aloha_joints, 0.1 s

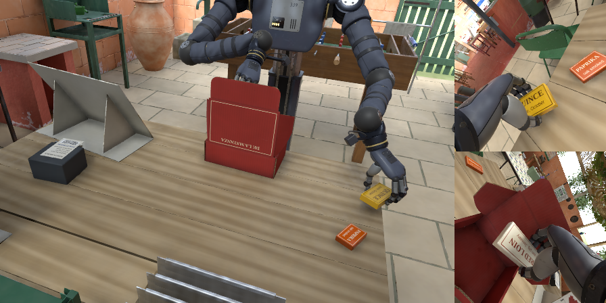R joints 52 19 -68 114 8 -99 48, 529 -36 996, 25 -27 -93, 95 27 17, 53, tips 16 12 125, 21 80 125, 4 80 125, -13 72 121, -27 76 109. L joints 41 31 -34 62 8 -76 73, 648 428 841, 0 0 -100, -53 -85 0, 51, tips 15 -12 124, 21 -77 125, 3 -78 125, -12 -78 122, -27 -73 109. Torso joints 760. Base. Camera 1513 235 1422, -81 -26 -52, -33 94 5
[0.720, 0.544, -0.588, 1.076, 0.147, -1.333, 1.269, 0.53, 0.015, -0.012, 0.124, 0.021, -0.077, 0.125, 0.003, -0.078, 0.125, -0.012, -0.078, 0.122, -0.027, -0.073, 0.109, 0.914, 0.336, -1.190, 1.982, 0.140, -1.735, 0.833, 0.55, 0.016, 0.012, 0.125, 0.021, 0.080, 0.125, 0.004, 0.080, 0.125, -0.013, 0.072, 0.121, -0.027, 0.076, 0.109, 0.760, 0.000, 0.000, 0.000]

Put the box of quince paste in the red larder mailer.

[0.719, 0.545, -0.588, 1.078, 0.148, -1.334, 1.269, 0.37, 0.015, -0.033, 0.121, 0.021, -0.064, 0.123, 0.004, -0.071, 0.124, -0.012, -0.075, 0.121, -0.027, -0.073, 0.109, 0.880, 0.294, -1.236, 1.879, 0.137, -1.691, 0.820, 0.40, 0.016, 0.034, 0.121, 0.021, 0.066, 0.124, 0.004, 0.072, 0.123, -0.013, 0.071, 0.121, -0.027, 0.076, 0.109, 0.760, 0.000, 0.000, 0.000]
